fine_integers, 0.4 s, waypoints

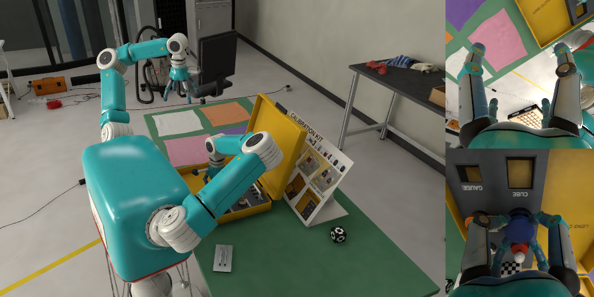R 335 28 71, -3 1 -100, 82 57 -2, 40, tips 0 -27 121, 27 0 121, 0 26 121, -27 0 121. L 350 334 357, 0 0 -100, 0 -100 0, 126, tips 0 73 123, 73 0 123, 0 -73 123, -73 0 123. Base. Camera -164 -861 952, 42 71 -56, 86 -52 -1
33525,2808,7099,-14432,-27542,121,4029,0,-2747,12144,2657,0,12104,0,2622,12102,-2716,0,12102,34970,33366,35744,31407,9,-26,12610,0,7272,12312,7280,0,12308,0,-7280,12308,-7279,0,12309,0,0,0

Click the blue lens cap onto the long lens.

33517,2767,6686,-14476,-27643,2,2632,0,-718,11192,-200,-100,10616,0,-150,10714,180,-100,10602,34976,33361,35742,31406,10,-14,12610,0,7273,12311,7281,0,12308,0,-7280,12308,-7279,0,12308,-4,-7,12
